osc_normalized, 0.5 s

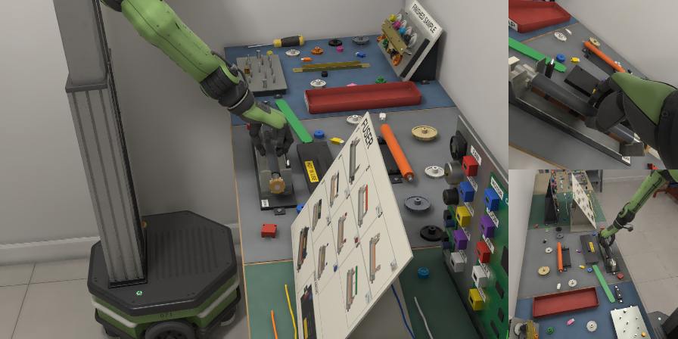R 331 -499 59, 0 0 -100, 100 -6 0, 20, tips 15 30 124, 23 65 125, 6 65 125, -10 40 60. Base. Camera 158 -1817 843, 8 84 -53, 99 -14 -6

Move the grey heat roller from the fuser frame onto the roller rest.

[0.004, -0.005, 0.218, 0.001, 0.007, 0.001, 0.89, 0.000, 0.000, 0.000, 0.000, 0.000, 0.000, 0.000, 0.000, 0.000, 0.000, 0.011, -0.019, 0.000, 0.000, 0.000]
